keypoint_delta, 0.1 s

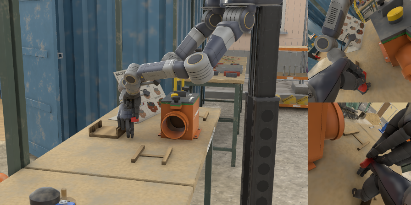R -109 522 1713, 4 100 2, 5 2 -100, 43, tips 15 17 124, 23 76 126, 6 76 125, -10 40 66, -21 39 60. L -82 427 1682, -1 100 1, 10 1 -99, 0, tips 21 -40 125, 24 -51 126, 6 -45 121, -10 -41 61, -21 -41 54. Base. Camera 544, 0 21 98, 100 0 0

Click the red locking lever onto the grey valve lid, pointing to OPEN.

R508500497491499504494500495t500500500i501501499r500500499l500500500 L495505497496500500496500500t496492497i499503499m500496503r500500500l500500500 B500500500
